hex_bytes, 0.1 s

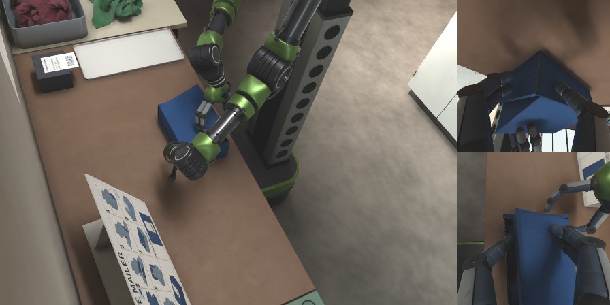R 100 1105 878, -5 81 -58, -83 -36 -43, 56, tips 0 -38 145, 12 34 146, -12 37 146. L 35 1160 795, 29 81 51, -90 5 43, 67, tips 0 43 146, 12 -41 147, -12 -41 147. Base. Camera 1223, 11 81 58, 99 -14 0

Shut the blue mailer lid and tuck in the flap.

8007DE7F688E7D8852A7F8008008008008008008008008008008008008008008007BB800800800800800800800800800800800800
